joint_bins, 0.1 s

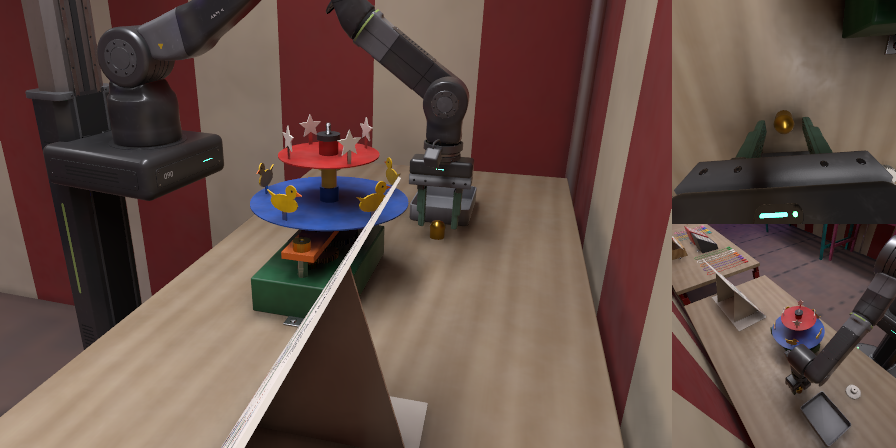R joints -11 69 57 0 53 -88, 706 57 35, 0 0 -100, -99 -15 0, 51. Torso joints 498. Base. Camera 959 -911 426, -40 83 -38, 90 43 -1

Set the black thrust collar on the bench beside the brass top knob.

129 120 133 130 130 127 129 128 128 128 128
